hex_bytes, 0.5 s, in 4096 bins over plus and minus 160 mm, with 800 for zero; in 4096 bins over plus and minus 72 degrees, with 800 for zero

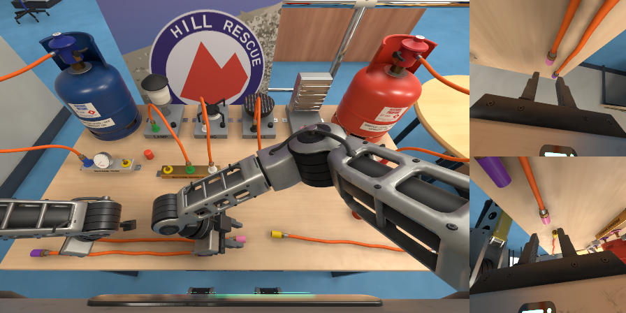R 7 524 126, 63 78 1, -2 1 100, 38. L -414 523 125, -73 68 1, -1 0 -100, 34. Base. Head 0 54. Camera 1324, 0 81 58, 100 0 0

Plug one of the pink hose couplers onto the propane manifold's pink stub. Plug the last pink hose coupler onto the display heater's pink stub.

90C8089348107FF815A759247F391D800800800B0F800800800800800
